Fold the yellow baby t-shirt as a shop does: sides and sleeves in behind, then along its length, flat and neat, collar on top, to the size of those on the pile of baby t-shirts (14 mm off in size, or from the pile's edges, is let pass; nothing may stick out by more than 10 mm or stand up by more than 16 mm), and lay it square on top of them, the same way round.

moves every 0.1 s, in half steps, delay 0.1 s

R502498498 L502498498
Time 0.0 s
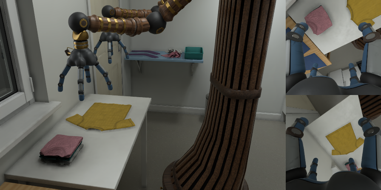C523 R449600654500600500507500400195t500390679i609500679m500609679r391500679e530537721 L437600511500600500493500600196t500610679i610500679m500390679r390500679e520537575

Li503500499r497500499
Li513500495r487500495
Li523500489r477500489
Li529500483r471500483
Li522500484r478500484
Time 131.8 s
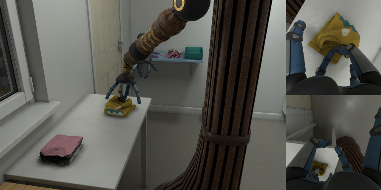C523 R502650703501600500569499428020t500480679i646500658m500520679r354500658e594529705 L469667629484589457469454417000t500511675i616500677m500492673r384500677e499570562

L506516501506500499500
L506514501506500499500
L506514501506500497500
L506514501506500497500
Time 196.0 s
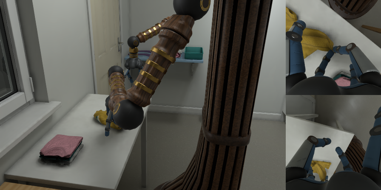C523 R486650669500600500576500435029t500476679i646500658m500524679r354500658e575537706 L468666548499600501592501461000t500511674i616500677m502492672r384500677e490601445

R466500424500494500500
R466500424500494502500
R466500426500494500500
R466502426500494500500
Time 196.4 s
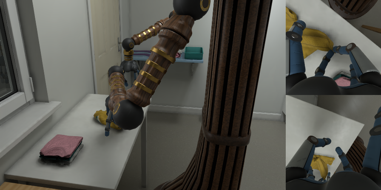C523 R478650653500600500579500439029t500476679i646500658m500524679r354500658e562543705 L468666548499600501592501461000t500511674i616500677m502492672r384500677e490601446

R466502426500494500500
R467500428500494502500
R469502432500494502500
R472504434500494500500
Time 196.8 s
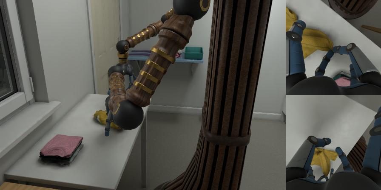C523 R470651637500600500582500442029t500476679i646500658m500524679r354500658e548548701 L468666548499600501592501461000t500511674i616500677m502492672r384500677e490601446

R472508436500494500500
R475510439500494500500
R475512443
R475514443498496502500
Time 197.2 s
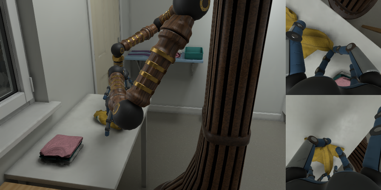C523 R464653624501600501584500446029t500476679i646500658m500524679r354500658e535553696 L468666548499600501592501461000t500511674i616500677m502492672r384500677e490601446

R478516447498494502500
R480516450
R483516456500496500500
R483514458
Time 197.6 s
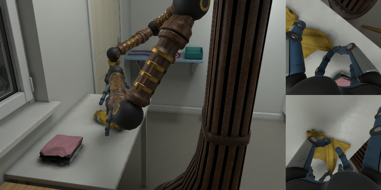C523 R458657613500600500586500448029t500476679i646500658m500524679r354500658e525558690 L468666548499600501592501461000t500511674i616500677m502492672r384500677e490601446

R484514462500496502500
R487512466
R490512471
R492510475500498500500
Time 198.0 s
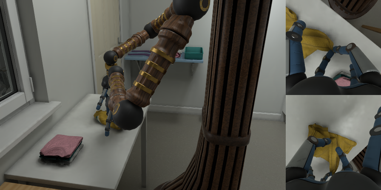C523 R455661605500600500587500451029t500476679i646500658m500524679r354500658e518562684 L468666548499600501592501461000t500511674i616500677m502492672r384500677e490601446

R496504484
hold
hold
hold
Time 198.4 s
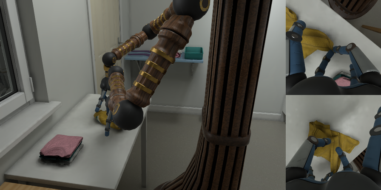C523 R454662603500600500587500451029t500476679i646500658m500524679r354500658e516563682 L468666548499600501592501461000t500511674i616500677m502492672r384500677e490601446

hold
hold
R502500500
hold
R502498500
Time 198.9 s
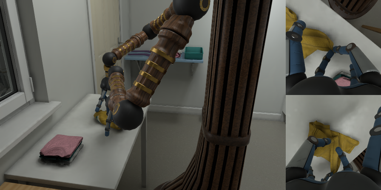C523 R454662603500600500587500451029t500476679i646500658m500524679r354500658e516563682 L468666548499600501592501461000t500511674i616500677m502492672r384500677e490601446

hold
hold
R500508498
R498518498
R498524498
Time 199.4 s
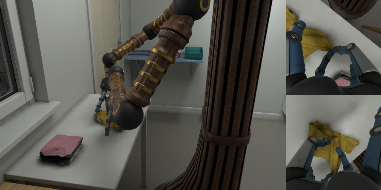C523 R454663603500600500587500451029t500476679i646500658m500524679r354500658e516563682 L468666548499600501592501461000t500511674i616500677m502492672r384500677e490601446

R498526498
R498528500
R498528500
R498524498
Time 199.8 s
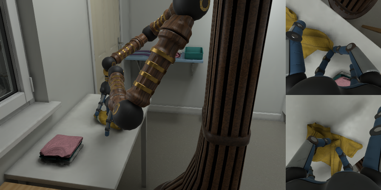C523 R453669604500600500587500451029t500476679i646500658m500524679r354500658e516566680 L468666548499600501592501461000t500511674i616500677m502492672r384500677e490601446

R498520498t500502500m500497500
R502510498t500504498i499500500m500494497r501500501
R504502497t500502500i500500499m500498500r500500499
R504498497t500502499i500500499m500497498r501500500
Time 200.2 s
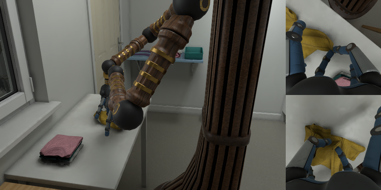C523 R452673604500600500587500451022t500479678i645500659m500521677r354500658e516568678 L468666548499600501592501461000t500511674i616500677m502492672r384500677e490601446

R506498497t500508496i496500503m500488494r505500504
R505498495t500503501i501500500m500497501r499500499
Rm500501503
R506498497t500500503m500502504
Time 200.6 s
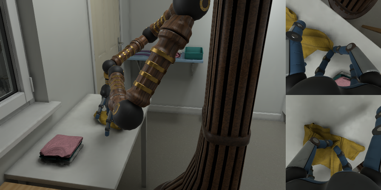C523 R453673603500600500587500451013t500483677i645500658m500515677r356500659e516568679 L468666548499600501592501461000t500511674i616500677m502492672r384500677e490601446

R506498497t500504500m500497501
Rt500505500m500495500
Rt500505500m500494500
Rt500505500m500495500
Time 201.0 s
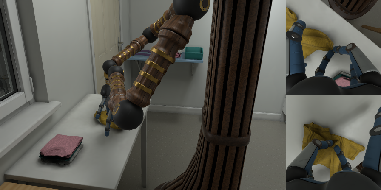C523 R453673603500600500587500451008t500486679i646500658m500514679r354500657e516568679 L468666548499600501592501461000t500511674i616500677m502492672r384500677e490601446

Rt500505500m500494500
Rt500505500m500494500
Rt500506500m500492501
Rt500508500m500491499
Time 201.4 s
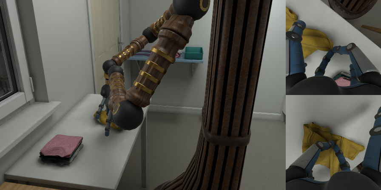C523 R453673603500600500587500451001t500490681i646500658m500510681r354500657e516568679 L468666548499600501592501461000t500511674i616500677m502492672r384500677e490601446

Rt500512496m500485493r501500501
Rt500520487i496500503m500468482r503500503
Rt500528479i492500506m500453469r506500505
Rt500530477i492500506m500450465r508500506
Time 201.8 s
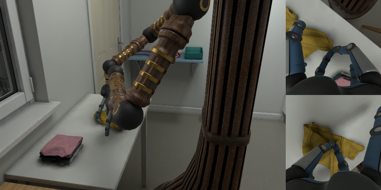C523 R453673603500600500587500451000t500491682i643500660m500510684r356500659e516568679 L468666548499600501592501461000t500511674i616500677m502492672r384500677e490601446

Ri492500506r508500506
Ri492500506r508500506
Ri492500505r508500505
Ri492500505r508500505
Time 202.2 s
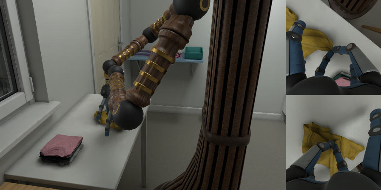C523 R454673603500600500587500451000t500489682i633500668m500507683r366500666e516568679 L468666548499600501592501461000t500511674i616500677m502492672r384500677e490601446

Ri492500505r508500505
Ri492500505r507500504
Ri491500505r507500504
Ri493500504r507500504
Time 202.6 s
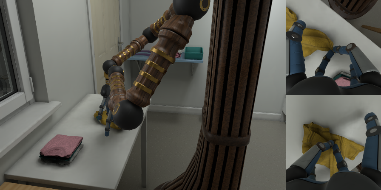C523 R453673603500600500587500451000t500489682i623500674m500507683r375500672e516568679 L468666548499600501592501461000t500511674i616500677m502492672r384500677e490601446

Ri495500502r506500503
Ri497500501r506500503
Ri498500501
hold
